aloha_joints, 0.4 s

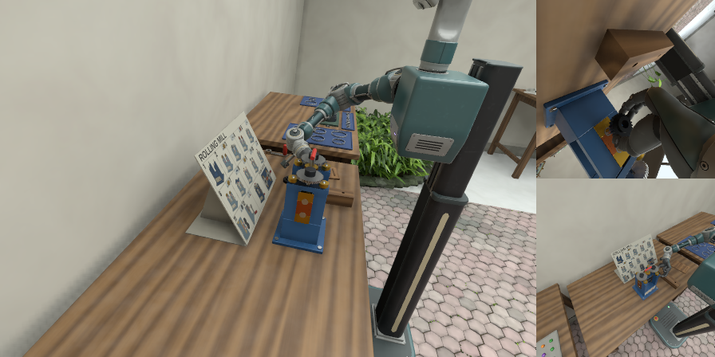R joints 59 51 -96 107 -35 59 -36, 319 23 873, -1 100 -2, -90 -1 -43, 34, tips 17 21 124, 25 70 125, 6 71 125, -10 43 56, -22 42 51. Torso joints 683. Base. Camera 306 910 1362, 15 -86 -49, -97 -22 8
[1.027, 0.898, -1.668, 1.867, -0.611, 1.032, -0.633, 0.36, 0.017, 0.021, 0.124, 0.025, 0.070, 0.125, 0.006, 0.071, 0.125, -0.010, 0.043, 0.056, -0.022, 0.042, 0.051, 0.683, 0.000, 0.000, 0.000]

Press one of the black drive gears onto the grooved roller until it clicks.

[1.028, 0.874, -1.666, 1.862, -0.616, 1.018, -0.619, 0.20, 0.018, 0.047, 0.116, 0.023, 0.055, 0.121, 0.006, 0.060, 0.121, -0.010, 0.043, 0.056, -0.022, 0.042, 0.051, 0.683, 0.000, 0.000, 0.000]
